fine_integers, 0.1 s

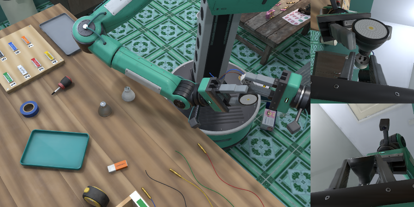R 616 -140 265, 51 68 53, 13 55 -82, 49. L 567 -122 264, -54 -84 -6, -4 -4 100, 27. Camera 1071 -414 887, -59 4 -81, 9 100 -2
61584,-13997,26460,-9173,4298,-3756,4870,56691,-12205,26416,15769,-4754,-4337,2670

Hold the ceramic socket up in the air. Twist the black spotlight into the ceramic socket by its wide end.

61032,-13747,26451,-9183,4250,-3720,3877,56676,-12201,26432,15769,-4753,-4335,1689
